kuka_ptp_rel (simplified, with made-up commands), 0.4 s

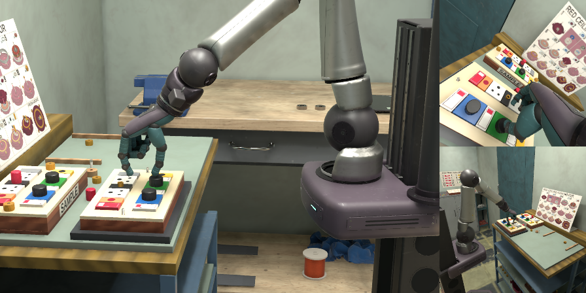R joints 34 12 47 118 -50 28 62, 501 44 94, 0 1 -100, 98 -21 0, 21, tips 14 22 124, 15 72 125, 7 44 74, -10 40 66, -21 39 59. Torso joints 624. Base. Camera 509 1387 547, -12 -95 -29, -99 12 0

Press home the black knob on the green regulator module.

PTP_REL {A1 -0.45, A2 0.24, A3 -0.50, A4 0.07, A5 -0.59, A6 -0.16, A7 0.53}
GRIP(20.8)
SET_thumb({thumb_x 1.0, thumb_y 1.3, thumb_z 1.3})
